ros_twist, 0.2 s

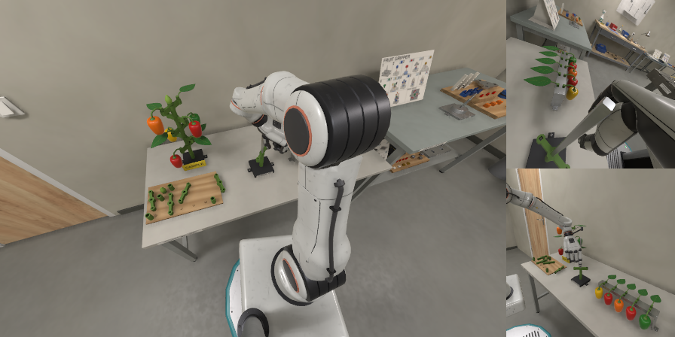R 562 -15 228, 13 -4 -99, -24 -97 1, 31, tips 21 30 177, 22 103 178, 9 62 105, -14 57 93, -31 55 84. Base. Camera 15 150 801, 60 -6 -80, -9 -100 0

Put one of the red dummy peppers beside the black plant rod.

twist: {linear: {x: 0.043, y: -0.268, z: 0.009}, angular: {x: 0.18, y: 0.35, z: 0.70}}
gripper: {position: 0.031}
thumb: {thumb_x: 0.000, thumb_y: 0.000, thumb_z: 0.000}
index: {index_x: 0.000, index_y: 0.000, index_z: 0.000}
middle: {middle_x: 0.000, middle_y: 0.000, middle_z: 0.000}
ring: {ring_x: 0.000, ring_y: 0.000, ring_z: 0.000}
little: {little_x: 0.000, little_y: 0.000, little_z: 0.000}
cmd_vel: {linear: {x: 0.000, y: 0.000}, angular: {z: 0.00}}
